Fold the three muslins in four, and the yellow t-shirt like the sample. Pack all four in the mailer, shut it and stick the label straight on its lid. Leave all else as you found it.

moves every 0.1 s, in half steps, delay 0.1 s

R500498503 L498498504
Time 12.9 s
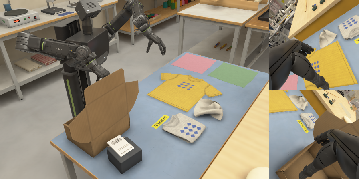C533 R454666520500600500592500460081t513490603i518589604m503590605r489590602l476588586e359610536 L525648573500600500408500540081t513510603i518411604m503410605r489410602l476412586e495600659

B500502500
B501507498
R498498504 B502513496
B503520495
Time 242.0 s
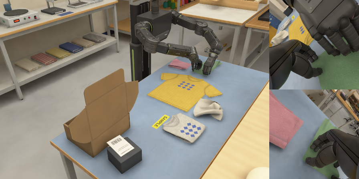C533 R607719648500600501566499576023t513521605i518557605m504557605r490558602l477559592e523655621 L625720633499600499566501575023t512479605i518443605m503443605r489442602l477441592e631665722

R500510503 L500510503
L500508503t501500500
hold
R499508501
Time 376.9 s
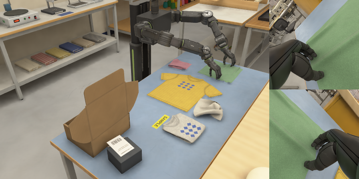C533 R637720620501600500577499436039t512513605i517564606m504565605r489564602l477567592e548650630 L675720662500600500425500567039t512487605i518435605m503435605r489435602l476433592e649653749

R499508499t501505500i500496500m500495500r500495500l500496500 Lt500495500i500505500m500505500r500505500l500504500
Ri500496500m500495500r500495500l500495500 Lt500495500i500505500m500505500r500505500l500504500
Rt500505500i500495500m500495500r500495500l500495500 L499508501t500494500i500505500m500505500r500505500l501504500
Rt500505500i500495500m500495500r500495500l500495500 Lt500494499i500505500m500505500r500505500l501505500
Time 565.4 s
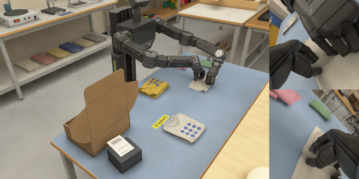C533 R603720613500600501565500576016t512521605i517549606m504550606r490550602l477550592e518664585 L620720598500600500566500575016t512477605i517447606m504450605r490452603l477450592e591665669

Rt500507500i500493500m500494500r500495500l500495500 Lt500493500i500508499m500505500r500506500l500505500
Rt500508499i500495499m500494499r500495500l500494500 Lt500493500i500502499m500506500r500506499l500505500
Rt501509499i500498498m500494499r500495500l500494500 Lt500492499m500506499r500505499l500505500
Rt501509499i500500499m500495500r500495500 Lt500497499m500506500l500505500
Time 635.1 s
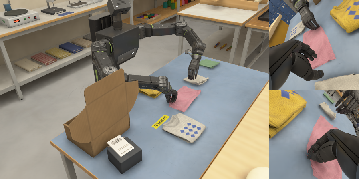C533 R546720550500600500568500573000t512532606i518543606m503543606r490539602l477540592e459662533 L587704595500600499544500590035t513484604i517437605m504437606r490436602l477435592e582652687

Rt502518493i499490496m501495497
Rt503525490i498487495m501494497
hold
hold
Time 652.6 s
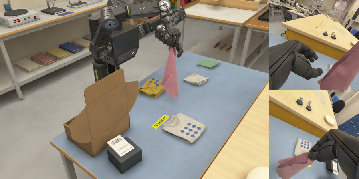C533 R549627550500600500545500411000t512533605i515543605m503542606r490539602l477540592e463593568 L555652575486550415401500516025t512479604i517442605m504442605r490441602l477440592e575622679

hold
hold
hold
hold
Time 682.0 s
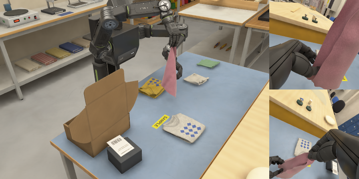C533 R549627550500600500546500411000t512533605i515543605m503542606r490539602l477540592e462593568 L550679555456550425414500550015t512475605i517447606m504447605r490446602l477445592e580650667

L497498503500520500500
L499498501500520500500
L496498498500520500500
L494498497500518500500
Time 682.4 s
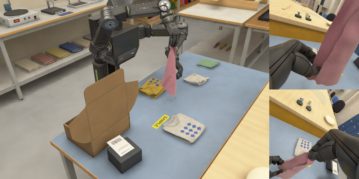C533 R549627550500600500546500411000t512533605i515543605m503542606r490539602l477540592e462593568 L550679556448550431420500561015t512475605i517447606m504447605r490446602l477445592e580648670

L493498496500518500500
L493498496500518500500
L495498494500516500500
L495498494500514500500
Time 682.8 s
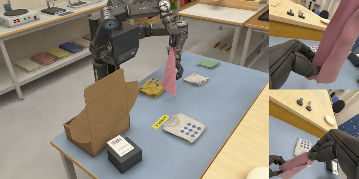C533 R549627550500600500545500411000t512533605i515543605m503542606r490539602l477540592e462593568 L549679555441550437427500568015t512475605i517447606m504447605r490446602l477445592e580646669

L496498496500510500500
L496498498
hold
hold
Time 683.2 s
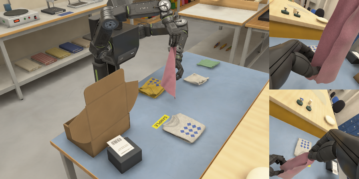C533 R549627550500600500546500411000t512533605i515543605m503542606r490539602l477540592e462593568 L548678554436550441432500573015t512475605i517447606m504447605r490446602l477445592e579643668

hold
hold
hold
L496500501
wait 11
Lt500495500i500506500m500504500r500504500l500505500
Lr500505500
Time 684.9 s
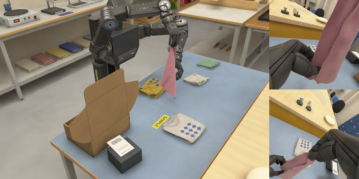C533 R549627550500600500546500411000t512533605i515543605m503542606r490539602l477540592e462593568 L548679554436550441432500573015t512475605i517448606m504447605r490446602l477445592e579643668

Lt500495500i500507499m500504500r500505500l500506500
Lt500495500i500507499m500504500r500505500l500506500
Lt500495500m500504500r500505500l500506500
Lt500495500i500505500m500505500r500505500l500506500
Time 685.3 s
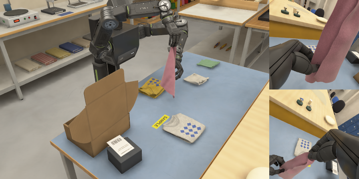C533 R549627550500600500546500411000t512533605i515543605m503542606r490539602l477540592e462593568 L548679554436550441432500573003t513469605i518455605m504452605r490452602l477452592e579643668

Lt500494500i500505499m500505500r500505500l500506500
Lt500493499m500505500r500505500
Lt500492499m500505500r500505500
Lt501494498i499503499m500502499
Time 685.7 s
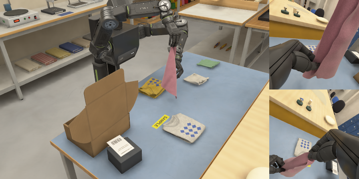C533 R549627550500600500546500411000t512533605i515543605m503542606r490539602l477540592e462593568 L548679554436550441432500573000t512467606i518457606m503457606r490459602l476459592e579643668

Lt501486496i499507498m500503498
Lt502477492i498513495m501507497
Lt503473489i498515493m501508496
Li497514494
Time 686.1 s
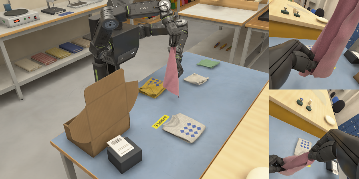C533 R549627550500600500546500411000t512533605i515543605m503542606r490539602l477540592e462593568 L548679554436550441432500573000t513464606i520458606m504457606r490462602l476460592e579643668

hold
hold
hold
hold
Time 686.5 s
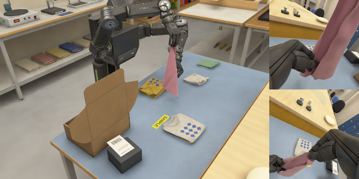C533 R549627550500600500546500411000t512533605i515543605m503542606r490539602l477540592e462593568 L548679554436550441432500573000t513464605i519457606m504458606r490462602l476460592e579643668

hold
hold
hold
hold
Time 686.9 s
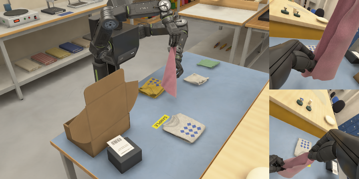C533 R549627550500600500546500411000t512533605i515543605m503542606r490539602l477540592e462593568 L548679554436550441432500573000t513464605i519457606m504458606r490462602l476460592e579643668

hold
hold
hold
hold
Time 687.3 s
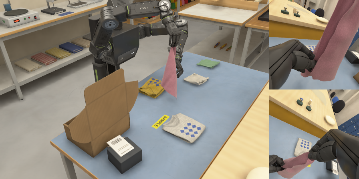C533 R549627550500600500546500411000t512533605i515543605m503542606r490539602l477540592e462593568 L548679554436550441432500573000t513464605i519457606m504458606r490462602l476460592e579643668

hold
hold
hold
hold
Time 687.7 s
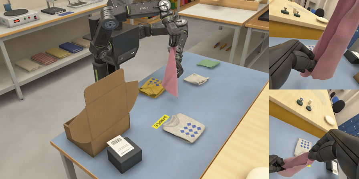C533 R549627550500600500546500411000t512533605i515543605m503542606r490539602l477540592e462593568 L548679554436550441432500573000t513464605i519457606m504458606r490462602l476460592e579643668

hold
hold
hold
hold
L500500503501500499500
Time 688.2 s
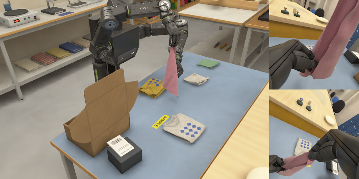C533 R549627550500600500546500411000t512533605i515543605m503542606r490539602l477540592e462593568 L548679554436550441432500573000t513464605i519457606m504458606r490462602l476460592e579643668

R499498499499496499500 L507498507504496496500
R499500496499490499500 L515494513507494493500
R499502490497482497500 L528490521513488491500e490444510
R499506487497476497500 L536486527517486486500
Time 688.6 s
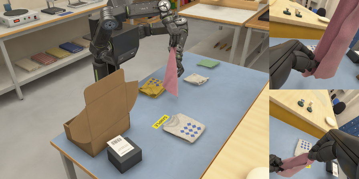C533 R550627549501600500549499413000t512533605i515543605m503542606r490539602l477540592e462593568 L550678556439553441430499571000t513464605i519457606m504458606r490462602l476460592e579641669

R502508484497472497500e485510478 L544482530522482482500
R503510483497470497500 L549480531525480482500
R505512482496468496500 L550476530526478481500
R508514482496468496500 L551476529526478481500e472434505
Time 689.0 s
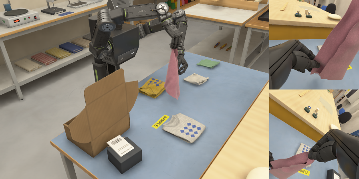C533 R551628546502600498563497423000t512533605i515543605m503542606r490539602l477540592e459594564 L559676561452566443422498563000t513464605i519457606m504458606r490462602l476460592e576627671

R508516482496468496500 L552474526526478481500e476452503
R509518483496466496500 L550474524526478481500e477460499
R510518482496466496500 L547472521528480480500
R512516483496466496500 L545470518528482480500
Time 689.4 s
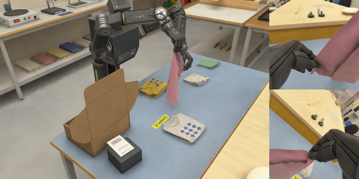C533 R552631543505600496576494435000t512533605i515543605m503542606r490539602l477540592e456598558 L568672565465578447415498553000t513464606i519457606m504458606r490462602l476460592e572617673

R513520482496468496500 L545468516525490477500e485480490
R515522484497468494500 L548468513523500475500e497496494
R518524484497468494500 L548466510522510474500e500502494
R520528484499468493500 L549464509521514472500e497496494
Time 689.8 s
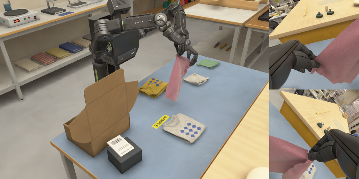C533 R556635539509600495589490455000t512533605i515543605m503542606r490539602l477540592e456604552 L578667568482590460412503548000t513464605i519457606m504458606r490462602l476460592e569613672

R520530481500468494500 L548462507521516472500
R520532481500468494500 L548458504521516472500t502476490
R521534478499468493500 L547456500521516472500
R522538479497468494500 L548454499521516472500
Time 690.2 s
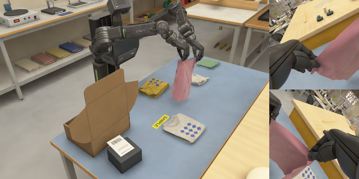C533 R559640536512599497595487472000t512533605i515543605m503542606r490539602l477540592e457611547 L587661569493596472418510556000t513464605i519457606m504458606r490462602l476460592e568612671

R522536479497470494500 L544456497519514474500
R519534482499474496500 L538460497516514476500
R516528485499478496500 L530466497512512481500
R512522489500482497500 L523472498510508485500
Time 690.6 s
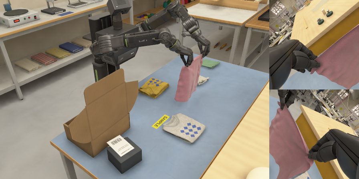C533 R564647532516599498598484490000t511533605i515543605m503542607r490539602l477540592e460619542 L595654569506599484425515565000t513464605i519457606m504458606r490462602l476460592e566611667

R506514495500490497500 L514482500
R500506497 L506492503503502494500
hold
hold
